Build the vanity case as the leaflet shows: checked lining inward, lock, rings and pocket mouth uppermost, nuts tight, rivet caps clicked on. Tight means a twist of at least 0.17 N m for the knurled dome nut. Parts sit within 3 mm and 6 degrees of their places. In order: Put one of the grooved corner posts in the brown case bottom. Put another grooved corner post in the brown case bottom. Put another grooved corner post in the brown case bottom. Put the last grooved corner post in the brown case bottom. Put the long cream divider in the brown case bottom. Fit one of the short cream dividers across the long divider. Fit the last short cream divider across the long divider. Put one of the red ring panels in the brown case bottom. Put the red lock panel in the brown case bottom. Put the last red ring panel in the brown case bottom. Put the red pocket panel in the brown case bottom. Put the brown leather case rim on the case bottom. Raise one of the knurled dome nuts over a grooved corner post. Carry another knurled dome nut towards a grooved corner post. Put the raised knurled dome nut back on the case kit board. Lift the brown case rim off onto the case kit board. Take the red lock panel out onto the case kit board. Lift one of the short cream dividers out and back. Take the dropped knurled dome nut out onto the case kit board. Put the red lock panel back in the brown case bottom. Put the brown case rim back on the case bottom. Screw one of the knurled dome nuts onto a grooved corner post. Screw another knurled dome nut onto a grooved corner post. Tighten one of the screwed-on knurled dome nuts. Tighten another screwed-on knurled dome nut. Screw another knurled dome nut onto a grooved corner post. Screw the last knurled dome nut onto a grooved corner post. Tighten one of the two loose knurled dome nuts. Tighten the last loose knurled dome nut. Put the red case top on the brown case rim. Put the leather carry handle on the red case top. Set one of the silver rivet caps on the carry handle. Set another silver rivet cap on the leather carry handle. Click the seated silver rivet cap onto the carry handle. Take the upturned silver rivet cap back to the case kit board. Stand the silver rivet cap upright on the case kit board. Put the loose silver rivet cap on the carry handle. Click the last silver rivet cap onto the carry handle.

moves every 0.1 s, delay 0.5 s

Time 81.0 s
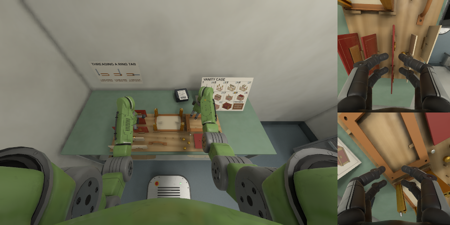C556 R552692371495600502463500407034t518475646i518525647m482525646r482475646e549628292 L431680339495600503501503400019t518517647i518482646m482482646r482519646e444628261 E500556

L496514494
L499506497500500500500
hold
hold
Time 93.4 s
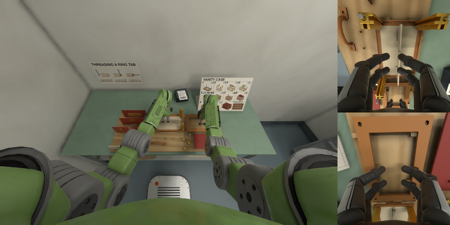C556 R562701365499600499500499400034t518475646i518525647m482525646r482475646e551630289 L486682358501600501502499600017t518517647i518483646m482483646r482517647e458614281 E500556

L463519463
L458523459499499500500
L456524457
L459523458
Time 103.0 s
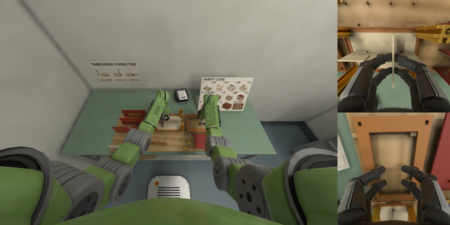C556 R562700365499600499500499400034t519475646i518525647m482525646r482475646e551630289 L486692367501600501400501502000t518505645i518492646m482493646r482506646e461620293 E500556

L499498498
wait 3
L499508499
L499515499
L499515498
L499510498
hold
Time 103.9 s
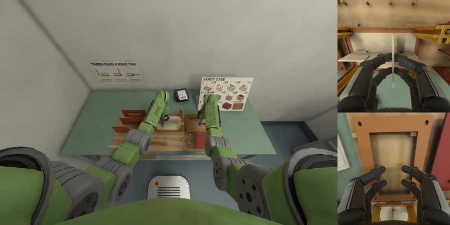C556 R562700365499600499500499400034t519475646i518525647m482525646r482475646e551630289 L486691367501600501400501502000t518505645i518492646m482493646r482506646e461620292 E500556

hold
L500499499
hold
L499500499t500482490i500528483m500529483r500473484
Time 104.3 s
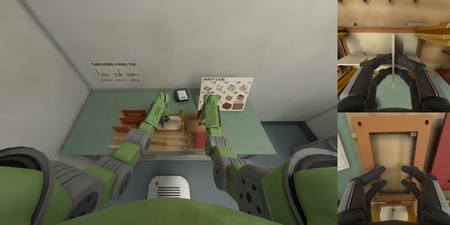C556 R562700365499600499500499400034t518475646i518525647m482525646r482475646e551630289 L486697367501600501400501502000t518505645i518492646m482493646r482506646e461621293 E500556

Lt500494497i500511495m500511495r500490495
L499499499t500501500i500499500m500499500r500501500
Lt500501500m500499500r500501500
Lt500501500i500498500m500498500r500501500
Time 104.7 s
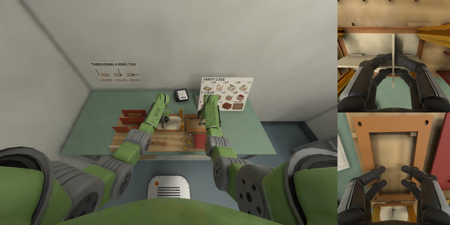C556 R562700365499600499500499400034t518475646i518525647m482525646r482475646e551630289 L486698367501600501400501502000t518506645i518492646m482493646r482506646e461621293 E500556

Lt500502500i500498500m500498500r500501500
Lt500506500i500495500m500495500r500506500
Lt500508500i500493500m500493500r500508500
Li500495500
hold
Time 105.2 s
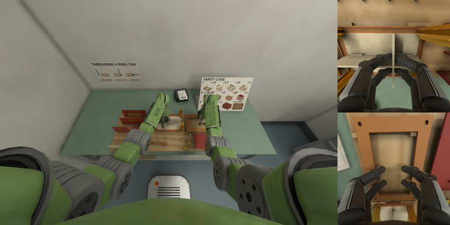C556 R562700365499600499500499400034t519475646i518525647m482525646r482475646e551630289 L486698367501600501400501502002t518508646i518490646m482491646r482509646e461621293 E500556

hold
hold
hold
hold
L499496499
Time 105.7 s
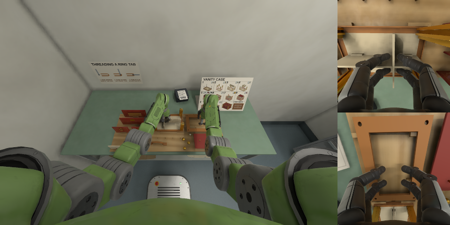C556 R562700365499600499500499400034t518475646i518525647m482525646r482475646e551630289 L486698367501600501400501502016t518516646i518484646m482484646r482516646e461621293 E500556

L498484498
L495471496500498500500
L485463489501492500500
L475461482502486500500
L472467480502485500500
L474476482501486501500
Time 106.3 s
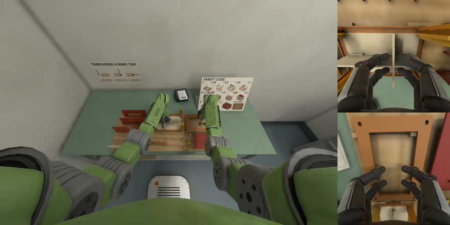C556 R562700365499600499500499400034t518475646i518525647m482525646r482475646e551630289 L485695366501600501400501502017t518517646i518484646m482483646r482517646e461621292 E500556

L475484483501486501500
L474489483501485501500
L473495482501485501500
L469500479502483502500
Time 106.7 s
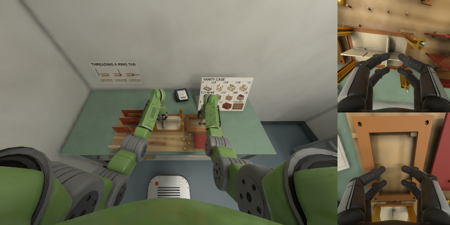C556 R562700365499600499500499400034t519475646i518525647m482525646r482475646e551630289 L477680361501600505401502487017t518517646i518483646m482483646r482517646e456623283 E500556

L460506473502478502500
L451511467503473503500e487509463
L447514464503471503500
L447515463503470504500
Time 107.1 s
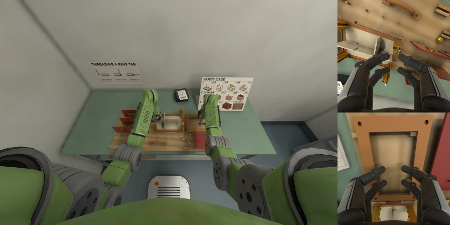C556 R562700365499600499500499400034t519475646i518525647m482525646r482475646e551630289 L466675354499600508406502466017t518517646i518483646m482483646r482517646e452625274 E500556

L447517464503470504500
L447517465502470505500
L447517465501470505500
L448516465501470505500
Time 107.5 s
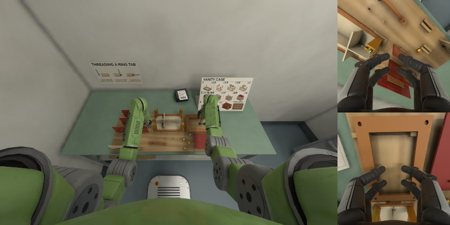C556 R562701365499600499500499400034t518475646i518525647m482525646r482475646e551630289 L450679344494599510421501439017t518517646i518483646m482483646r482517646e448629263 E500556

L450516467501472505500
L455514470501475505500
L466510477500481505500
L478507485499487503500
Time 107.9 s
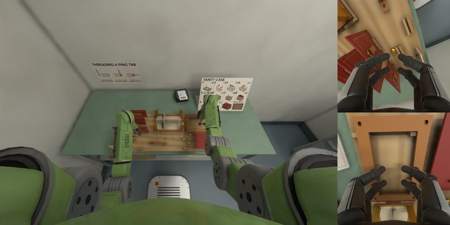C556 R562701366499600499500499400034t518475646i518525647m482525646r482475646e551630290 L424686327483598509459501409017t518517646i518483646m482483646r482517646e445633246 E500556

L489503493500494502500
L496501497500498501500
hold
hold
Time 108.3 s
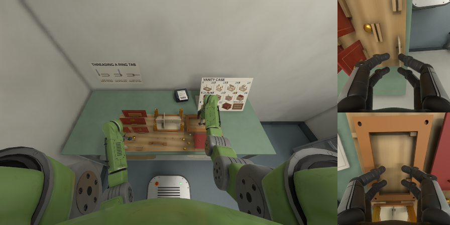C556 R562701366499600499500499400034t518475646i518525647m482525646r482475646e551630290 L406692315476597503494501400017t518517646i518483646m482483646r482517646e447635241 E500556

L500499499
hold
L499501499500500497500
L499505499500500492500
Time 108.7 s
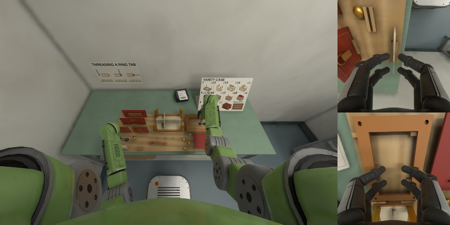C556 R562701366500600499500499400034t519475646i518525647m482525646r482475646e551630290 L403693313474597501500501400017t518517646i518483646m482483646r482517646e447635241 E500556

L498510500500500491500
L498515500500500494500
L499515499500500497500
L500512498
L501507498
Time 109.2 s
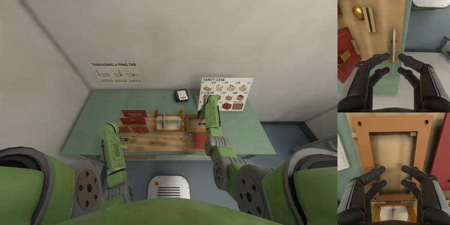C556 R562701366500600499500499400034t519475646i518525647m482525646r482475646e551630290 L403694313479598501500501400017t518517646i518483646m482483646r482517646e447636242 E500556

hold
hold
Lt500498500i500502500m500502500r500498500
Lt500496500i500504500m500505500r500495500
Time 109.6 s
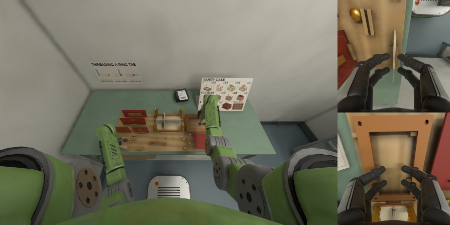C556 R562701366500600499500499400034t518475646i518525647m482525646r482475646e551630290 L403700313485599500500500400017t518517646i518483646m482483646r482517646e446637244 E500556

hold
Lt500496500i500504500m500505500r500495500
Lt500496500i500504500m500505500r500495500
Lt500496500i500504500m500505500r500495500
Lt500496500i500504500m500505500r500495500
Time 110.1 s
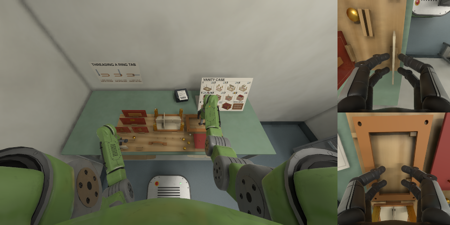C556 R562701366500600499500499400034t518475646i518525647m482525646r482475646e551630290 L403701313485599500500500400015t518516646i518484646m482484646r482516646e446637243 E500556

Lt500496500i500504500m500505500r500495500
Lt500501500i500504500m500500499r500500499
Lt500492496i500513494m500515493r500486493
Lt500482490i500527484m500528483r500472483
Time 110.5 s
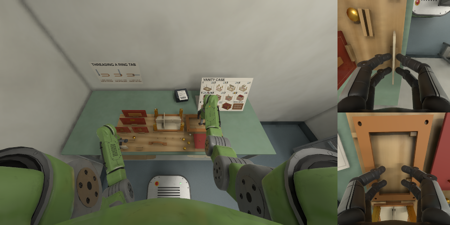C556 R562701366500600499500499400034t519475646i518525647m482525646r482475646e551630290 L403701313485599500500500400006t518510646i518489646m482490647r482511647e446637243 E500556

Lt500473483i500535475m500537474r500462474
Lt500474484
Li500533477r500464475
Lt500476485
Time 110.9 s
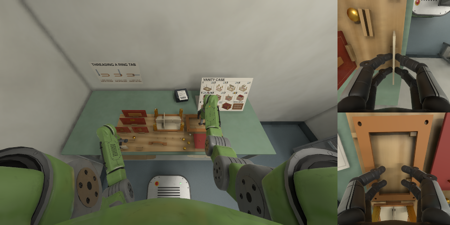C556 R562701366500600499500499400034t518475646i518525647m482525646r482475646e551630290 L403701313485599500500500400001t518509646i518492647m482492646r482508646e446637243 E500556

hold
hold
hold
hold
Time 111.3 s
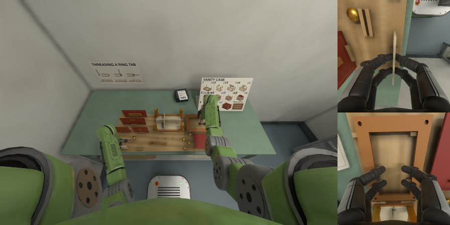C556 R562701366500600499500499400034t518475646i518525647m482525646r482475646e551630290 L403701313485599500500500400000t518507645i518493645m482493646r482507646e446637243 E500556

L500500500
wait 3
L502484500500501500500
L507469502500503500500
L523464511500510500500
L540467520500518499500
Re500500501 L551469526500523499500e497489507
L554471528500525500500
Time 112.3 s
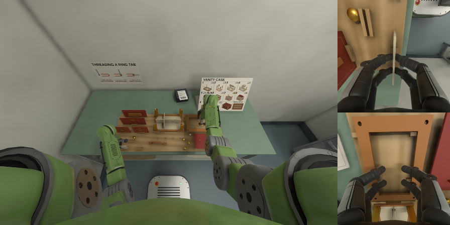C556 R562701366500600499500499400034t518475646i518525647m482525646r482475646e551630290 L403701313485599500500500400000t518507645i518493645m482493646r482507646e446636243 E500556

L556472529500525500500
L556472529500525499500
L556473529500526499500
L557476529500526499500
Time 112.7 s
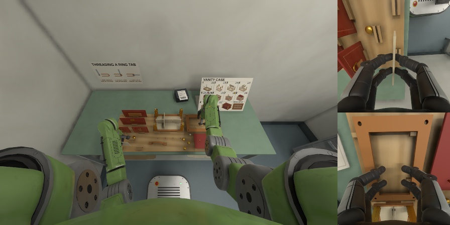C556 R562701366500600499500499400034t518475646i518525647m482525646r482475646e551630290 L412688318485599503486501401000t518507645i518493645m482493646r482507646e446634244 E500556

L558479529500526499500
L557482529500526499500
L549486525500522499500
L541491521500519499500
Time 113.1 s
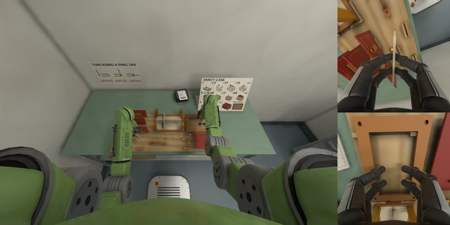C556 R562701366500600499500499400034t518475646i518525647m482525646r482475646e551630290 L438675332487599508447500415000t518507645i518493645m482493646r482507646e446629253 E500556

L540501520500519499500
L544510522500520499500e516495525
L550517525500522499500e520494527
L554520528501525499500
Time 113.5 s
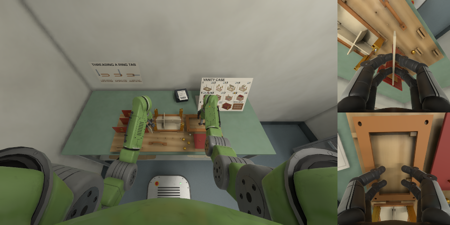C556 R562701366500600499500499400034t519475646i518525647m482525646r482475646e551630290 L462667345490599512420499440000t518507645i518493645m482493646r482507646e451625266 E500556

L553521527501525499500
L548520524501522498500
L532519515501514498500
L515517507502507498500
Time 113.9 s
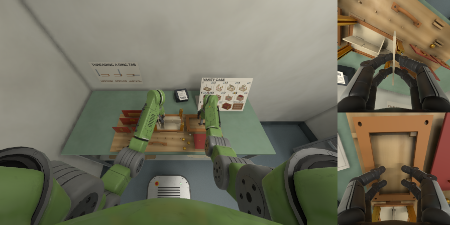C556 R562701365500600499500499400034t518475646i518525647m482525646r482475646e551631290 L480669354494599513407499464000t518507645i518493645m482493646r482507646e458622277 E500556

L504511500
L500503499501501499500
Li500534476m500536475r500465476
hold
